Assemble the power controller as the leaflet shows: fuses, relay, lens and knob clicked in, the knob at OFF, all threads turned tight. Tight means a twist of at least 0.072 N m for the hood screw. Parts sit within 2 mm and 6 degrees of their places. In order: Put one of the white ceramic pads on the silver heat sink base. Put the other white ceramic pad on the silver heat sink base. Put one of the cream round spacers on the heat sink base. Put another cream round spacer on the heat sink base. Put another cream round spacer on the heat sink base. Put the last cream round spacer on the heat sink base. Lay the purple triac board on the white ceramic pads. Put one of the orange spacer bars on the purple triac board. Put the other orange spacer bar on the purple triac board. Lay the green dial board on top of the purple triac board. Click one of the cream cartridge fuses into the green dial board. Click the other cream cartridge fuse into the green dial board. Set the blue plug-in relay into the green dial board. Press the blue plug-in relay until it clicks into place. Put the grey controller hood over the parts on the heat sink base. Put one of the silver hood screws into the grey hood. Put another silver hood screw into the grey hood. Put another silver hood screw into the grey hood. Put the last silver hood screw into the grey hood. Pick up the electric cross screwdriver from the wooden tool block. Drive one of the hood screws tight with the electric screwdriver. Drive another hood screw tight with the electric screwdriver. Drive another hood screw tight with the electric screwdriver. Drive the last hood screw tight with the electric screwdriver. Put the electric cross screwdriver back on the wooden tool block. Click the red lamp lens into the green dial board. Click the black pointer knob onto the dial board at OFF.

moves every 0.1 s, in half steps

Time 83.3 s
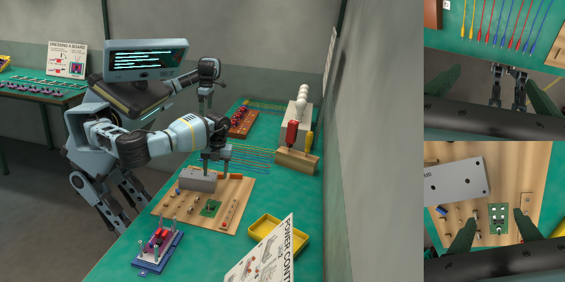C526 R511658503500600501599500486064e446609463 L498632612500600500469500405110e501598685

R555520581500494498500
R553522581500494498500
R551524581500494500500
R553530581500494500500e552508575
R551534579500494498500
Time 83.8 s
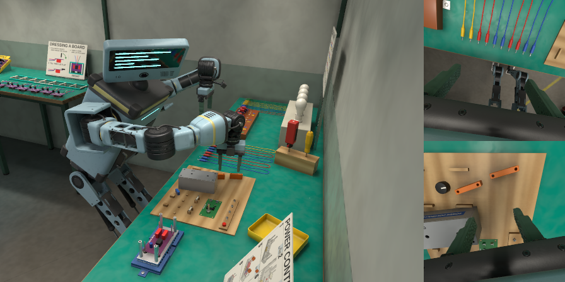C526 R526665526500600501600500492064e463612482 L498632612500600500469500405110e501598685

R546538572500494498500
R536542555
R521540531500498498500
R509530511
hold
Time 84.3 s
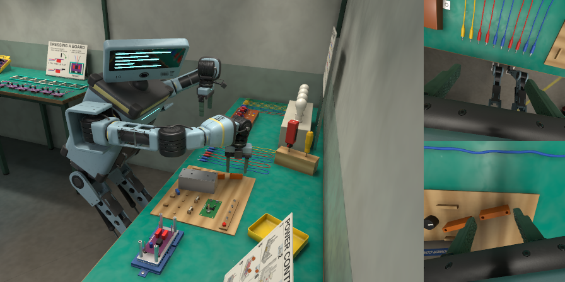C526 R534675538500600501600500495064e470617495 L498632612500600500469500405110e501598685

R500502500
hold
hold
R500508498
R500518498
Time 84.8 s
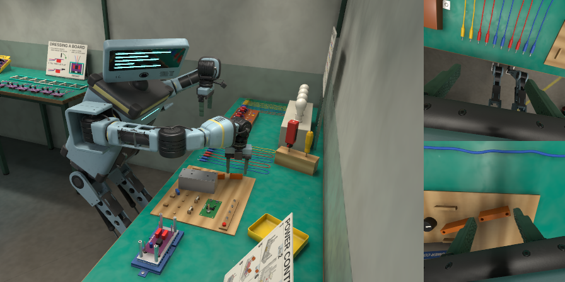C526 R534676538501600501600499495064e470618495 L498632612500600500469500405110e501598685

R500522500
R500518500
R500510500
hold
hold
R500500500500500500486
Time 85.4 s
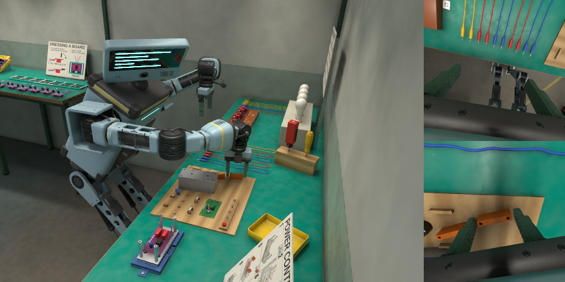C526 R534679538501600501600499495064e470620495 L498632612500600500469500405110e501598685

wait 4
R500500500500500500492
hold
hold
R498482498
R495462491
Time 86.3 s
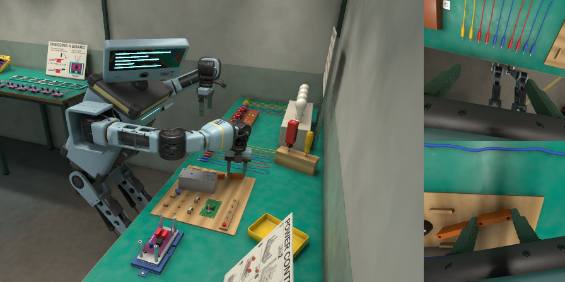C526 R534678538501600501600499495055e470619495 L498632612500600500469500405110e501598685

R483446474500502500500e485464470
R467440456500506502500
R457444439500506502500
R452454430500506500500
R449462423500506500500
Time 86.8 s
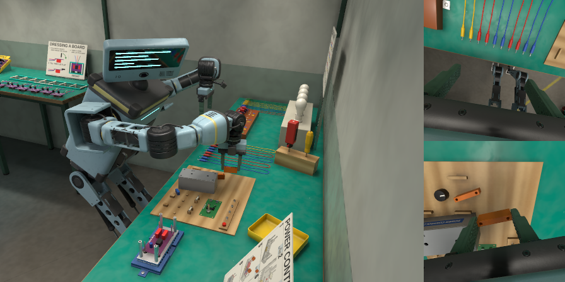C526 R525663525501600501600499491055e462611480 L498632612500600500469500405110e501598685

R447472421500506502500e444482429
R445476421500506502500
R445480421500506502500
R445484421500506502500
R445486419500506500500
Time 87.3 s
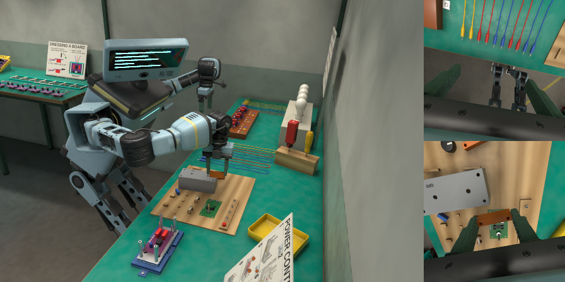C526 R510657503501600501599500485055e445609462 L498632612500600500469500405110e501598685

R445488419500506500500e429498451
R445492419500506502500e431498456
R445494419500506502500e428504459
R445494419500508500500e426504463
R445498419500508500500
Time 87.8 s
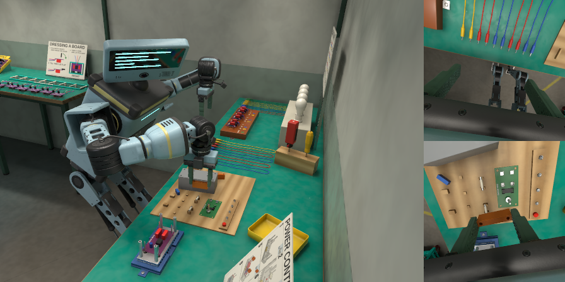C526 R495654480501600501598499478055e424610449 L498632612500600500469500405110e501598685

R445500419500506500500
R443504419500506502500
R445504419500506502500
R445508419500506500500
R445512421500506500500
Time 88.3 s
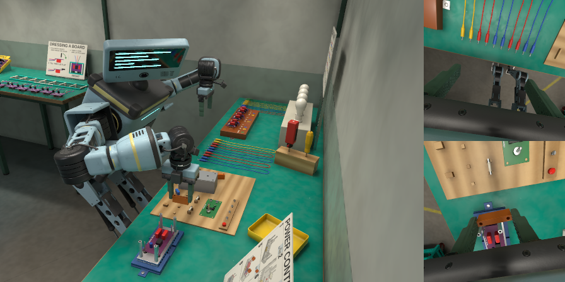C526 R479655457501600501596499473055e404614443 L498632612500600500469500405110e501598685

R450518426500506500500e440510495
R459522437500506500500e450508496
R474528461e468508496
R488530484e486508498
R496516496
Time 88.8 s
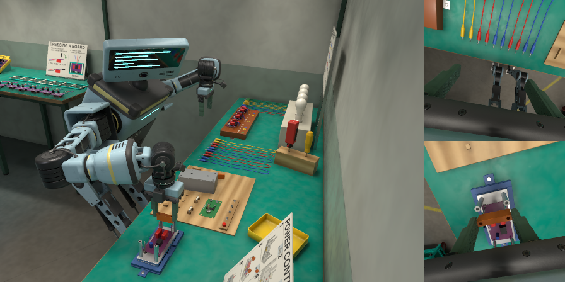C526 R469662443501600501595499469055e393616442 L498632612500600500469500405110e501598685

hold
R502500500500502500500
hold
hold
R500502502
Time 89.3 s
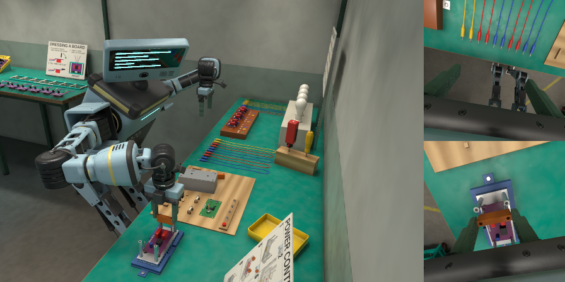C526 R469663443501600501595499468055e393616442 L498632612500600500469500405110e501598685

R500504502498500500500
R500508500
R500512500
R500520500
R500530500
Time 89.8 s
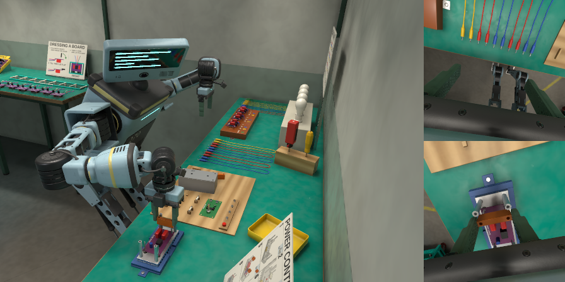C526 R469666443501600500595499468055e393617442 L498632612500600500469500405110e501598685

R500534500
R500530500
R500518500
R500506500
hold
hold
